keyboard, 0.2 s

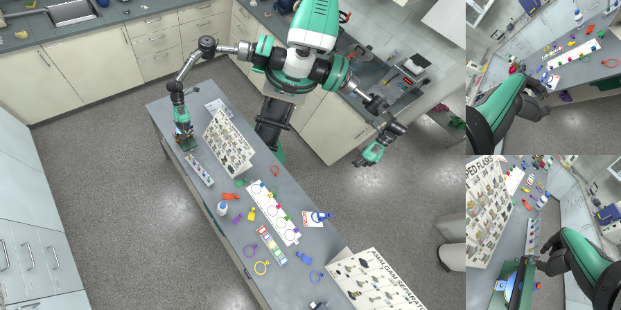R -150 985 671, 1 100 -1, 34 -1 -94, 8, tips 15 31 124, 15 62 125, 7 44 74, -10 41 66, -21 39 60. L 712 892 460, 0 100 0, 62 0 79, 18, tips 15 -31 124, 23 -64 125, 6 -63 125, -10 -40 66, -22 -39 59. Base. Camera 1214, 9 88 46, 99 -10 0

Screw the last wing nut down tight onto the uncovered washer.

R> r1 q16
